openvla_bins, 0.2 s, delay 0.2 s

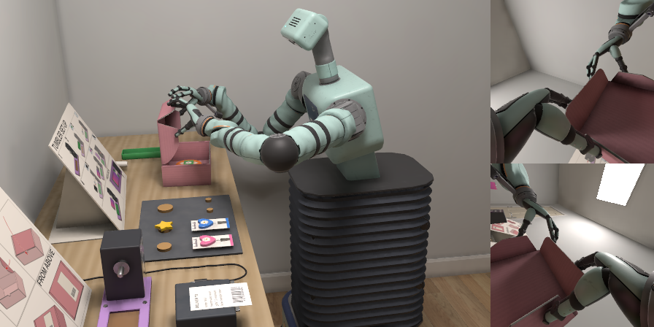R -233 -193 1861, -75 56 -35, -6 -58 -81, 81, tips 17 -8 104, 18 89 104, 3 90 105. L -216 -133 1701, -84 24 49, 16 97 -19, 81, tips 19 7 105, 18 -89 104, 3 -90 105. Base. Camera 690, -3 -93 -36

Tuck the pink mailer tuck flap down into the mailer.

128 128 128 128 127 128 255 126 127 127 128 128 128 128 128 128 128 128 128 128 130 128 255 126 130 128 128 128 128 128 128 128 128 128 128
